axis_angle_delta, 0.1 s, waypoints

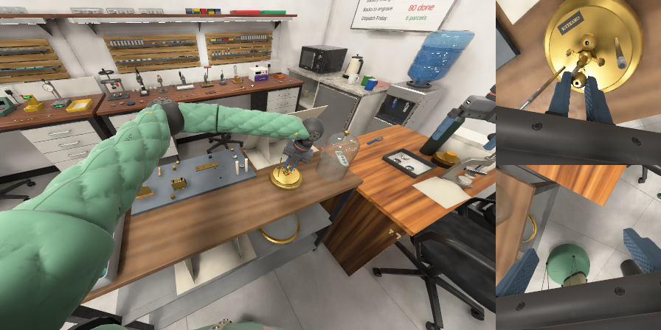R 618 -624 322, 1 0 -100, -40 -91 0, 110. L 718 -147 94, 7 23 -97, -28 -93 -24, 18. Base. Head 4 41. Camera 147 -2 602, 75 5 -66, 7 -100 -1

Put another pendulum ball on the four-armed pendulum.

right position: 0.0 0.0 0.0; rotation: 0.47 0.66 0.59 0.2
left position: -0.2 0.4 -0.4; gripper: 1.1
base: 0.0 0.0 0.0
head: 0.2 -0.3
